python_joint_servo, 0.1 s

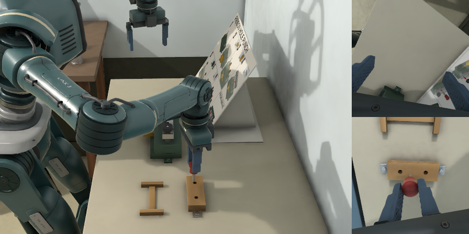R joints 78 53 -92 105 -100 81 39, 441 -238 912, 0 0 -100, -25 97 0, 24. L joints 92 85 -94 129 89 -88 -26, 323 338 992, -1 0 -100, 94 34 -1, 110. Torso joints 437. Base. Camera 356 -1261 1673, 3 85 -52, 100 -4 0
right.servo_j([1.362, 0.921, -1.600, 1.837, -1.746, 1.418, 0.680])
right.gripper.move(0.024)
left.servo_j([1.597, 1.479, -1.645, 2.260, 1.550, -1.536, -0.447])
left.gripper.move(0.110)
torso.move(0.437)
base.move(0.000, 0.000, 0.000)

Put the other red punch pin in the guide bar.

right.servo_j([1.402, 0.832, -1.580, 1.899, -1.721, 1.482, 0.638])
right.gripper.move(0.018)
